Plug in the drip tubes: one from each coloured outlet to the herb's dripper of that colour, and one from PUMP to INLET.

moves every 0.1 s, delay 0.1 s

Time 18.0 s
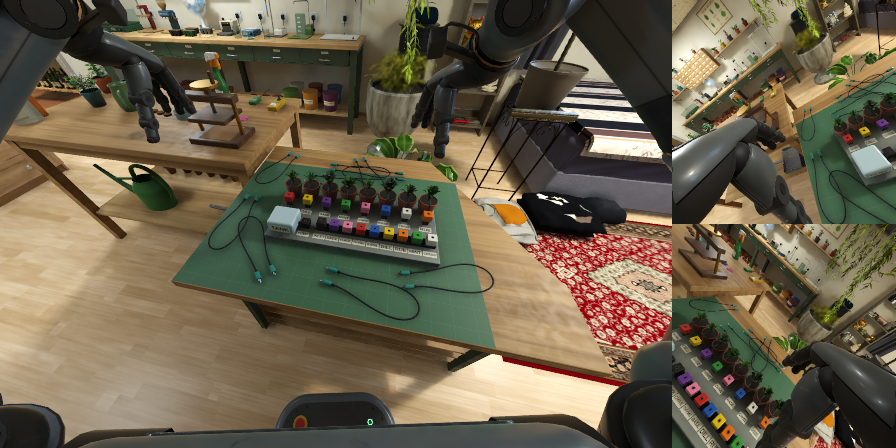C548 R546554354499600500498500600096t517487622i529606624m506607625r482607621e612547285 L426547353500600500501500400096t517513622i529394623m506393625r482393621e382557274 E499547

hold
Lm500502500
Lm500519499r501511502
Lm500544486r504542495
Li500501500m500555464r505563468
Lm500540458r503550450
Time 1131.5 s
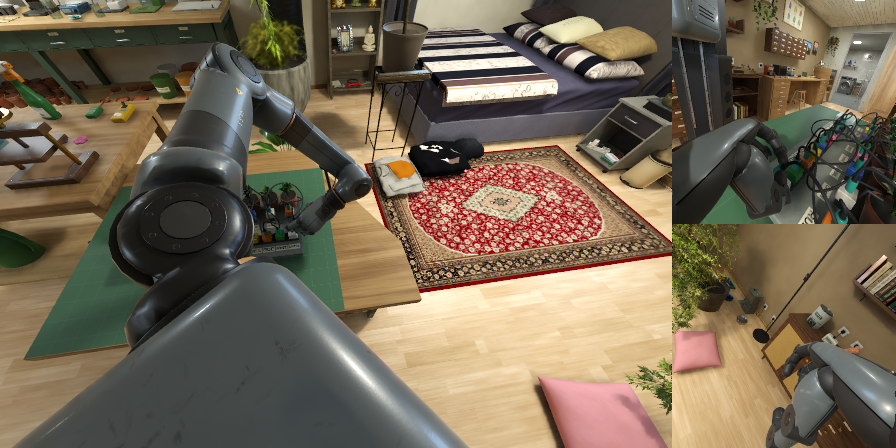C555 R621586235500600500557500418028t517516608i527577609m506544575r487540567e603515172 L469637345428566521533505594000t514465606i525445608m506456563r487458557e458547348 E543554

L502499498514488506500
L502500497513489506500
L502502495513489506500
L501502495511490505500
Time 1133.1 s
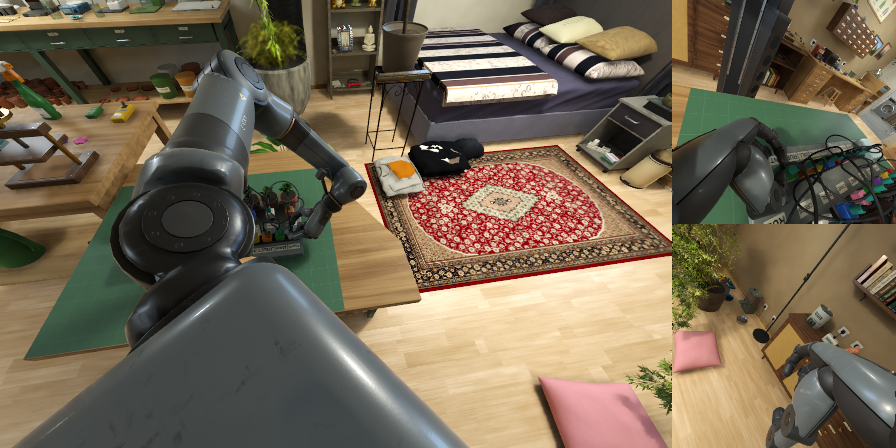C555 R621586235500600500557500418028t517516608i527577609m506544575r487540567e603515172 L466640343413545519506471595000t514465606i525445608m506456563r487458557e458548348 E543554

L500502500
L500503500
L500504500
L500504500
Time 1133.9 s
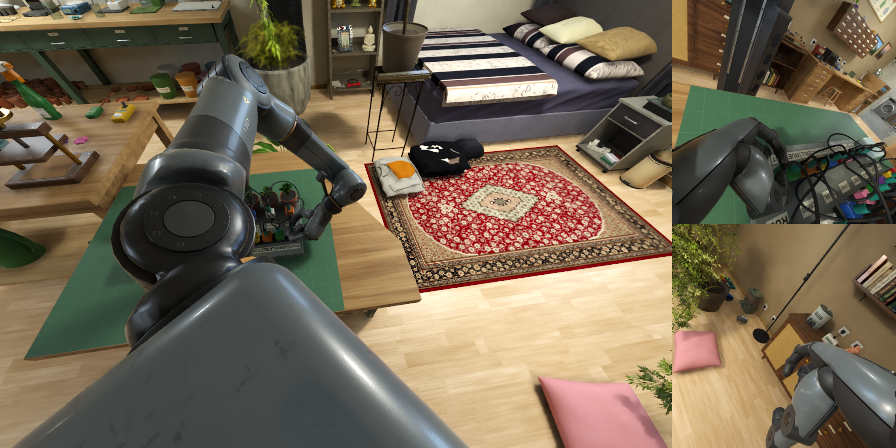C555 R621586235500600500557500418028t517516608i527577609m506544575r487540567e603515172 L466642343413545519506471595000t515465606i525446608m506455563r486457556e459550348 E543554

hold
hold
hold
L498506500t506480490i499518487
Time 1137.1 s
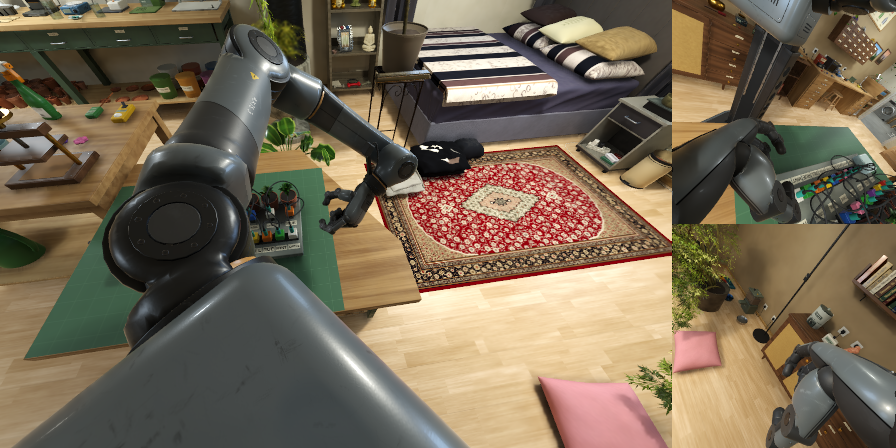C555 R621586235500600500557500418028t517516608i527577609m506544575r487540567e603515172 L492617338413545519506470595023t517481607i526426609m506456575r487460566e469541348 E543554

L500500500
hold
hold
hold
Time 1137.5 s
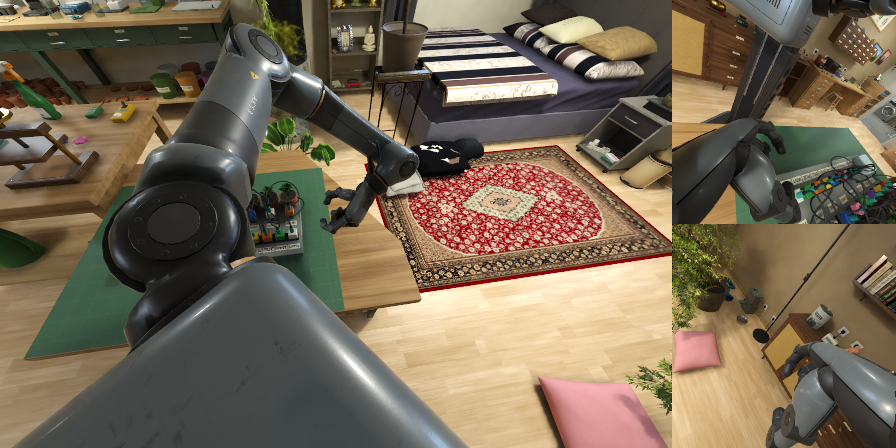C555 R621586235500600500557500418028t517516608i527577609m506544575r487540567e603515172 L492617338413545519506471595023t517481607i526426609m506456575r487460566e469541348 E543554

hold
hold
hold
hold
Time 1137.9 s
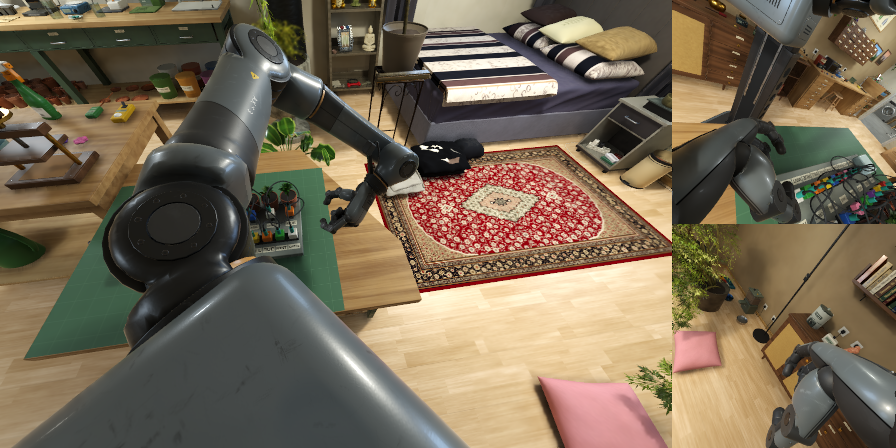C555 R621586235500600500557500418028t517516608i527577609m506544575r487540567e603515172 L492617338413545519506471595023t517481607i526426609m506456575r487460566e469541348 E543554

done
